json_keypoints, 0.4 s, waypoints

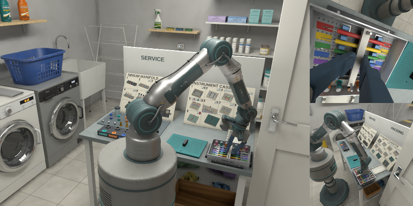R 522 -84 37, -14 20 -97, -52 82 24, 15. Base. Camera -521 -818 786, 56 75 -37, 81 -59 2
{"arm": {"points": [539.7, -108.2, 153.3, 531.4, -98.6, 32.7, 513.2, -70.3, 41.2]}, "base": [0.0, 0.0, 0.000]}

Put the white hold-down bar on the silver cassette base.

{"arm": {"points": [539.5, -108.4, 152.6, 535.2, -105.1, 30.2, 509.2, -64.5, 42.3]}, "base": [0.2, -0.1, 0.000]}
